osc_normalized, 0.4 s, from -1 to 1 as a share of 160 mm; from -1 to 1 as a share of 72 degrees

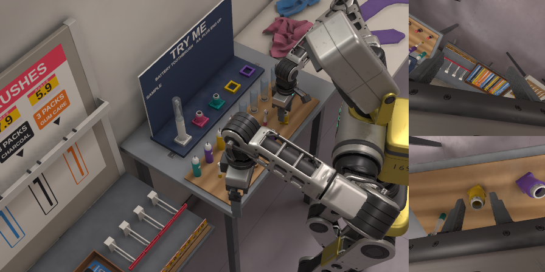R 295 -270 57, 0 0 -100, 27 96 0, 44. L 292 341 476, 0 0 -100, 0 100 0, 110. Base. Camera 114 1000 1514, 23 -59 -77, -96 -27 -8

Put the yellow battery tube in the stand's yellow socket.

[0.001, 0.000, -0.049, 0.000, 0.000, 0.000, 0.20, 0.000, 0.000, 0.000, 0.000, 0.000, 0.000, -1.00, 0.000, 0.000, 0.000]
